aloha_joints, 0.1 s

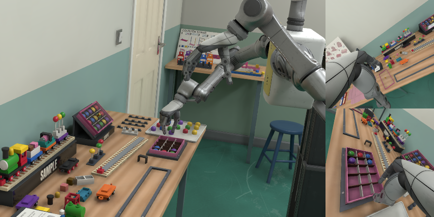R joints 33 65 -72 118 31 -35 36, 521 -228 61, 0 0 -100, 72 69 0, 18, tips 15 27 134, 16 75 136, 7 47 77, -11 43 71. L joints -27 77 70 133 96 -96 26, 349 541 506, 0 0 -100, -100 0 0, 104, tips 9 10 133, 25 -112 135, 6 -113 135, -11 -113 131. Torso joints 835. Base. Camera 324 1904 802, 11 -95 -28, -99 -13 8
[-0.480, 1.337, 1.228, 2.319, 1.667, -1.672, 0.456, 1.00, 0.009, 0.010, 0.133, 0.025, -0.112, 0.135, 0.006, -0.113, 0.135, -0.011, -0.113, 0.131, 0.580, 1.133, -1.260, 2.054, 0.537, -0.607, 0.623, 0.18, 0.015, 0.027, 0.134, 0.016, 0.075, 0.136, 0.007, 0.047, 0.077, -0.011, 0.043, 0.071, 0.835, 0.000, 0.000, 0.000]

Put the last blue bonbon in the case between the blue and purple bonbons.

[-0.480, 1.337, 1.228, 2.320, 1.666, -1.672, 0.456, 1.00, 0.009, 0.010, 0.133, 0.025, -0.112, 0.135, 0.006, -0.113, 0.135, -0.011, -0.113, 0.131, 0.642, 1.218, -1.329, 1.983, 0.687, -0.456, 0.489, 0.17, 0.015, 0.026, 0.134, 0.016, 0.075, 0.136, 0.007, 0.047, 0.079, -0.011, 0.043, 0.071, 0.835, 0.000, 0.000, 0.000]
